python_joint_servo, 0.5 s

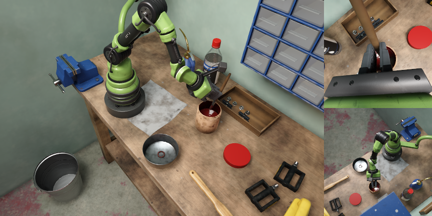R joints 28 33 123 105 40 18, 364 -89 186, 73 20 -66, 26 -96 0, 11. Camera 233 -723 795, -6 67 -74, 100 10 0
arm.servo_j([0.488, 0.585, 2.147, 1.827, 0.706, 0.317])
arm.gripper.move(0.011)

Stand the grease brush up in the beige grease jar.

arm.servo_j([0.486, 0.850, 2.138, 2.056, 0.872, -0.078])
arm.gripper.move(0.000)
